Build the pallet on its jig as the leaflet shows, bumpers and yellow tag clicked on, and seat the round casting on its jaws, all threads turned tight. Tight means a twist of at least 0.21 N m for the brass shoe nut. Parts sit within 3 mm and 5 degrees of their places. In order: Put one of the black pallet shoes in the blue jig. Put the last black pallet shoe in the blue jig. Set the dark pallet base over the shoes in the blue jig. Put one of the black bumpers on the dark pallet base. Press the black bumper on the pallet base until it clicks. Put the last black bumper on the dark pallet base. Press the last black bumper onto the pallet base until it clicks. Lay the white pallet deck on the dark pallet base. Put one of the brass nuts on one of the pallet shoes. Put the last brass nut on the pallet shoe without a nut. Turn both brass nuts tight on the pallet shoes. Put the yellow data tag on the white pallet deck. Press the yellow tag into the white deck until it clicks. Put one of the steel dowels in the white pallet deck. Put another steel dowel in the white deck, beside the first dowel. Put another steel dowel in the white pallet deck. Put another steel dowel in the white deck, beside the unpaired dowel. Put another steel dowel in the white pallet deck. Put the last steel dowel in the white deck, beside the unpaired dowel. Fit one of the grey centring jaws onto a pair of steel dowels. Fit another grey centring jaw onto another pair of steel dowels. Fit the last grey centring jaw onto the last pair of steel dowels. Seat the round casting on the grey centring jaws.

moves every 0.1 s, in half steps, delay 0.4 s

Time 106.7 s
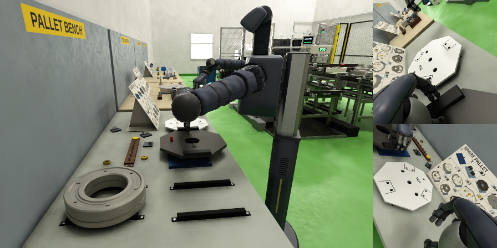C520 R524573629500600500416500445032t515523624i523571626m506571625r490540566l478540560e621530655 L500598523499600500510500400037t515479624i523428626m507428626r490460566l479461560e497544419

Lt501487496i499509497m499508496r500500498l500499498
Lt502480494i498514497m499513496r500500497l500500497
Lt502477493i498516496m499514495
Lr500500497l501500497
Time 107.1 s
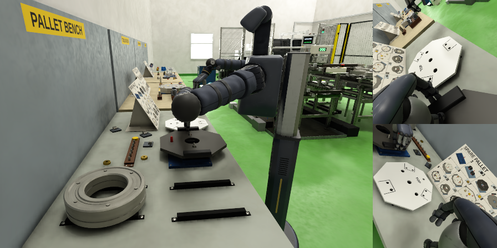C520 R524573629500600500416500445032t515523624i523571626m506571625r490540566l478540560e621530655 L500598523499600500509500400023t515472625i524434626m507434627r490460566l479461560e497544419

Lt502477492r500500497
Li498514495l501499498
Lr500500497l500500498
hold
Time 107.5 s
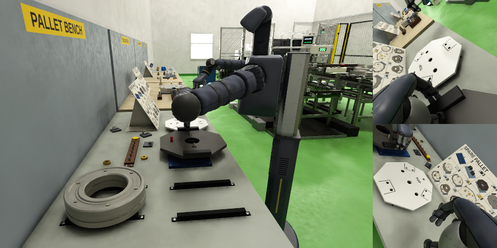C520 R524573629500600500416500445032t515523624i523571626m506571625r490540566l478540560e621530655 L500598523499600500510500400021t515470624i524435626m506435626r490460564l479461557e497544419

Lr500500497l500500498
L501498497
hold
Lm500513495r499499499l500499499
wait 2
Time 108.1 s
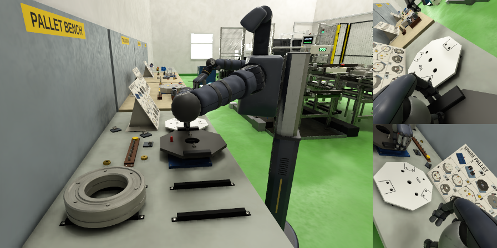C520 R524573629500600500416500445032t515523624i523571626m506571625r490540566l478540560e621530655 L500598523500600500510500400021t515470624i524435626m506435626r491460559l479461553e497544419

Lt501487496i499508498m500507497
Lt500499500i500501500m500501500
Lt500501500i500499500m499499500r501501500l500501500
Lt500503500i500498500m499498500
Lt500504500i500497500m500497500
Lt500506499i500495499m500495499r500500502l501500502
Lt500504500r500500502l501500503
Li500498499m500498499r499499505
Lm500501500r499500504l500501505
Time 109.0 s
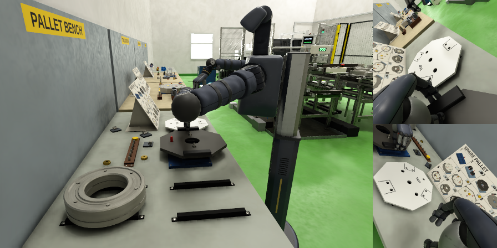C520 R524573629500600500416500445032t515523624i523571626m506571625r490540566l478540560e621530655 L500598523499600500510500400025t515472625i524432626m506432626r491460557l478460552e497544419

Li500501500r500501503
Lr500500502l500500504
Lr500500502
hold
